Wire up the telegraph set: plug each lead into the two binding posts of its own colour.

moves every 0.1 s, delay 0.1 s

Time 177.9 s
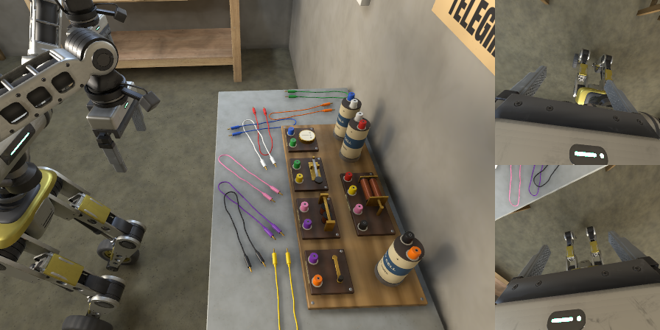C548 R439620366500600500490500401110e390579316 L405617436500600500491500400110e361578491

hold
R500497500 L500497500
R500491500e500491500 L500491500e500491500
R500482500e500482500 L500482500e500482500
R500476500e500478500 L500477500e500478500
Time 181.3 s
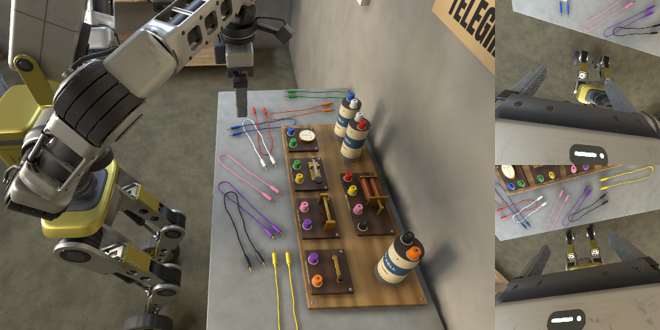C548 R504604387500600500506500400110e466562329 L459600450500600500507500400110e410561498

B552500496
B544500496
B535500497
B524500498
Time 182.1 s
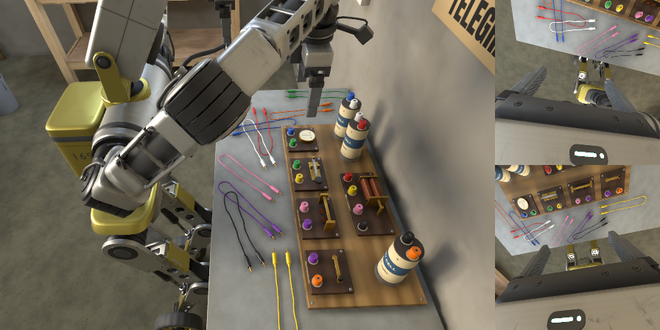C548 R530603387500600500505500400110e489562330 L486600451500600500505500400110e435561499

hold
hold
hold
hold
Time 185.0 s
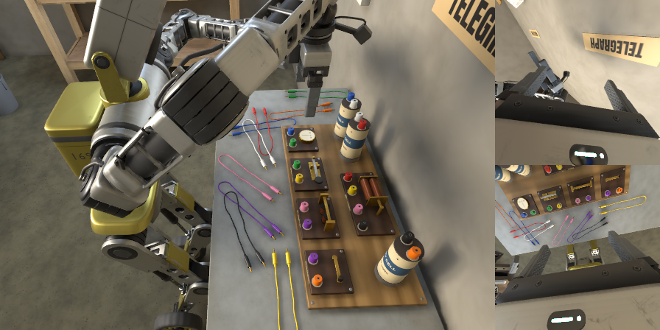C548 R530603387500600500504500400110e489562330 L536605432566480428565467569110e448630521

L514538464489495528500e536521485
L506542459494497529500
L497546456498499528500
L489547455502501526500e536508479
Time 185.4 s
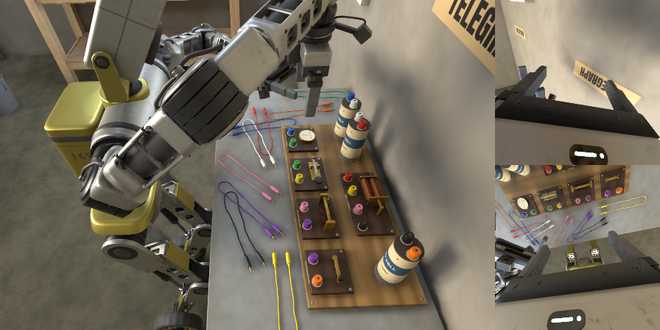C548 R530603387500600500505500400110e489562330 L539623414574502432567504574110e465638513

L482548457507502525500e535502479
L475546462510502522500e533499478
L470545468513503520500e530498479
L468542475515503517500e528495478
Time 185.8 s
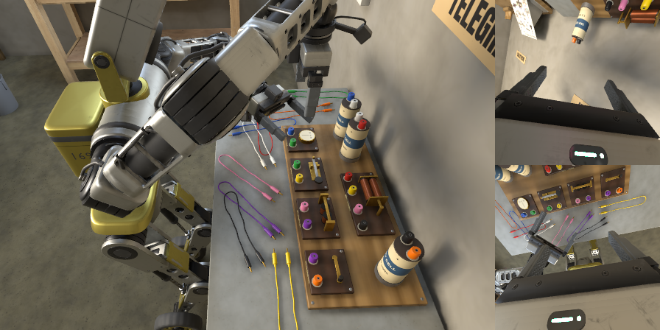C548 R530603387500600500504500400110e489562330 L529643397565535433566517573110e479639503

L469539482516503514500e525493479
L470535488516503512500e522493480
L472531494516503510500e519494481
L475526498515502507500e517492483
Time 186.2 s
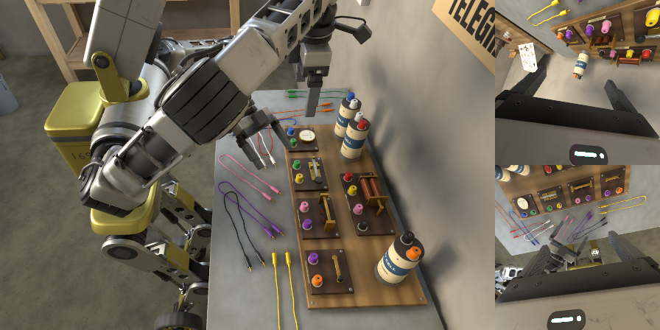C548 R530603387500600500504500400110e489562330 L516659391554561442566512574110e489636495

L478522501514502505500e515491485
L482518503512502504500e511494487
L487513504510502503500e508495490
L490509504507501502500e506495493
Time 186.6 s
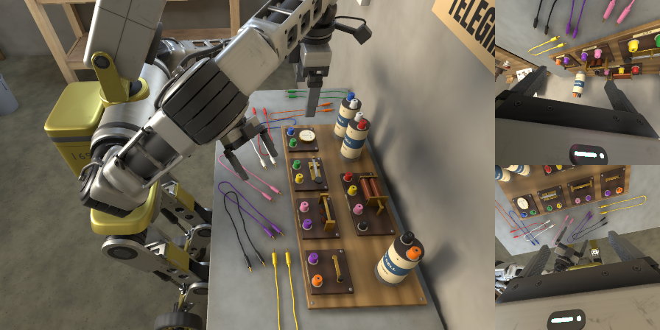C548 R530603387500600500505500400110e489562330 L508667392548574453568503573110e494634489

L494506503505501501500
L498503501
hold
L500500500
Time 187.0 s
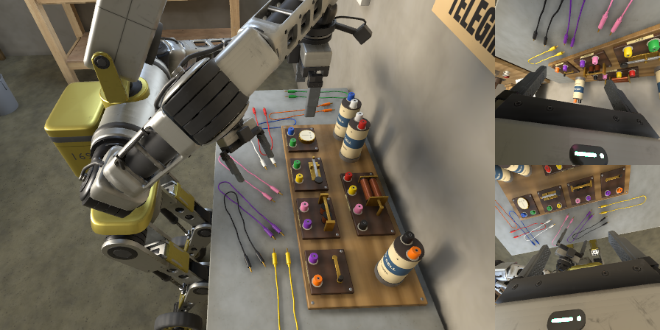C548 R530603387500600500505500400110e489562330 L506668393547577456569500573110e495633488

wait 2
L499497504
L499497508
L500512516
L500532522
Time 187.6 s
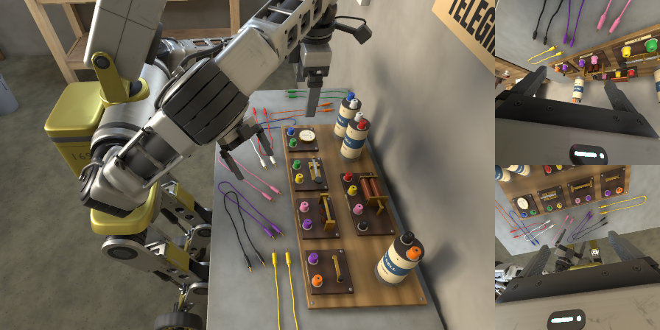C548 R530603387500600500505500400110e489562330 L506668396547576456569500573110e492633492

L500544526
L500546526500500500460
L502543519500500500460
L503538509500500500460
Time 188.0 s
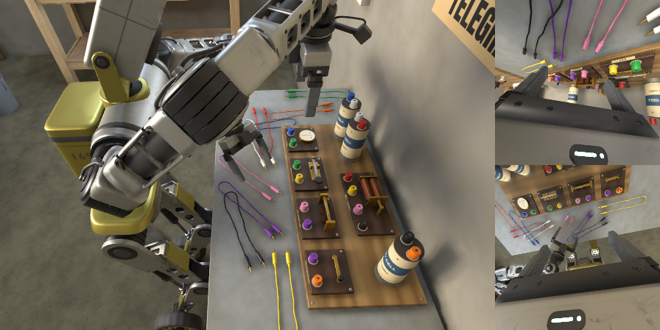C548 R530603387500600500505500400110e489562330 L506687407547577456569500573074e479640503

L505530501500499500460
L505521498500499500475
L503511498
hold
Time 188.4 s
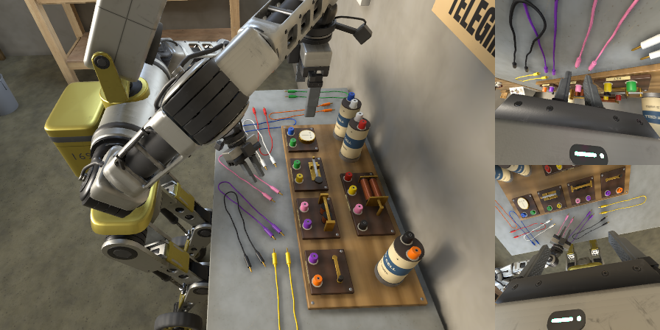C548 R530603387500600500504500400110e489562330 L508699407547577456568500573024e477645502

hold
L500500500
L501501499
L505507495
L510514490
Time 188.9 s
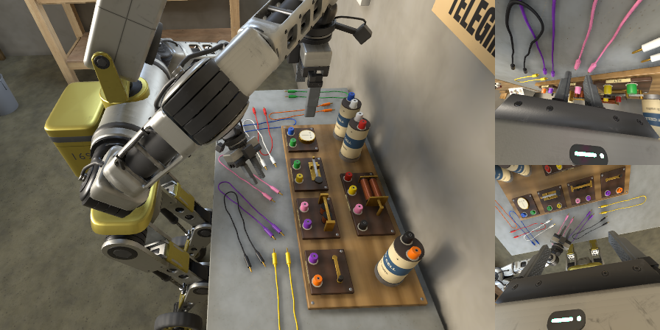C548 R530603387500600500505500400110e489562330 L508699407547576456568500573024e478646501

L513517488
L512517489
L510516491
L507514493
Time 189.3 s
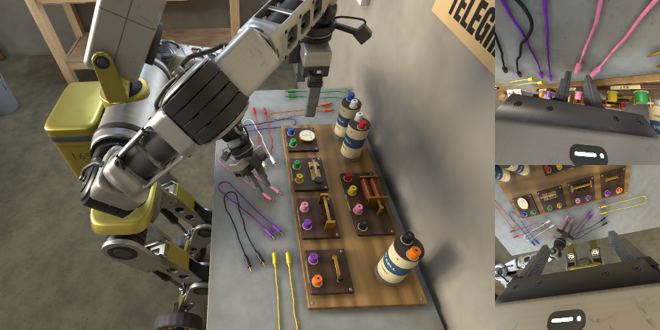C548 R530603387500600500505500400110e489562330 L513707402547577456568500573024e481650496

L504511496
L502508498
L500505500
hold
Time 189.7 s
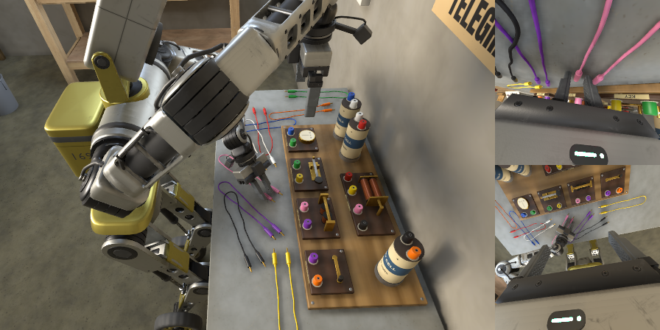C548 R530603387500600500505500400110e489562330 L515711400547576456568500573024e481652494

hold
L500500500500500500476
hold
hold
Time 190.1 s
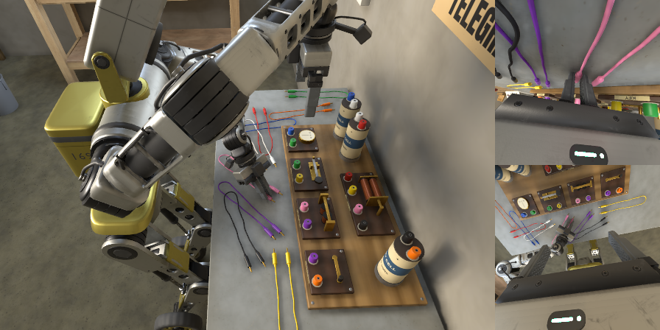C548 R530603387500600500505500400110e489562330 L515711400547576456568500573010e481652494

hold
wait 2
L500490501
L500479502501499501500
L500473505502492503500
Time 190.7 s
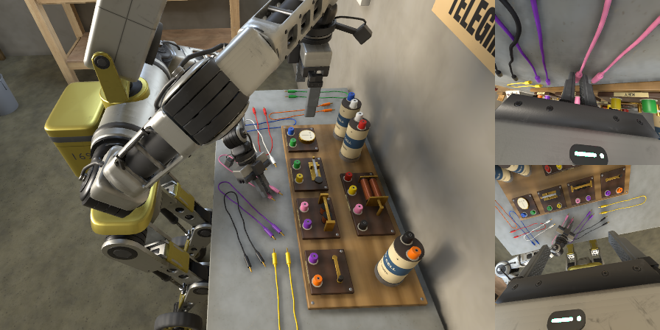C548 R530603387500600500505500400110e489562330 L515707401547577457568500574010e482649495

L500472507504484505500
L499477510506477508500
L499484513506472511500
L499488515505469512500
